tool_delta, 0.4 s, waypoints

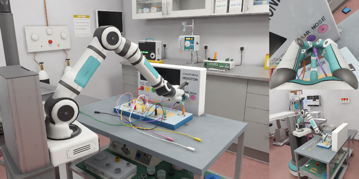R 282 420 1374, 57 43 70, -34 90 -27, 9, tips 0 -13 143, 11 -4 143, 9 10 143, -8 9 143, -10 -4 143. Base. Camera 537, -1 26 97, 100 2 0

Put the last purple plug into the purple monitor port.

R501499501500500501491t500509494i485505489m489487490r510488490l516505489 B500500500
